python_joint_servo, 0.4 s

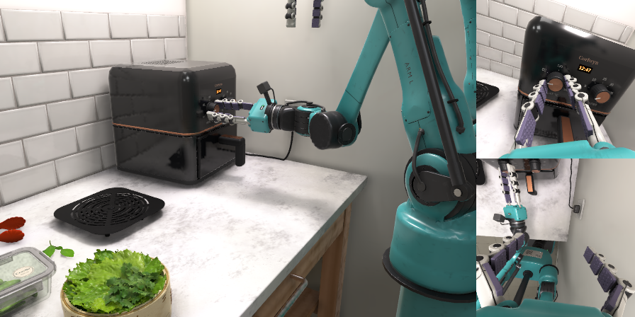R joints -6 14 64 0 90 6, 514 -132 426, 0 0 -100, 0 -100 0, 116. L joints -24 28 156 -90 38 119, 644 72 209, 97 23 0, 20 -85 48, 37. Torso joints 113. Camera -86 844 429, 61 -72 -32, -76 -65 1
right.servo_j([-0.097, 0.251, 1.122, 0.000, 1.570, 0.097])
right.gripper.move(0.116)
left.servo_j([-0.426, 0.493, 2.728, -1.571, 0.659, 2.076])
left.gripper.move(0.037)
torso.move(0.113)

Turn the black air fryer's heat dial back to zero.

right.servo_j([-0.098, 0.250, 1.123, -0.001, 1.570, 0.098])
left.servo_j([-0.420, 0.491, 2.730, -1.580, 0.652, 2.583])
left.gripper.move(0.001)
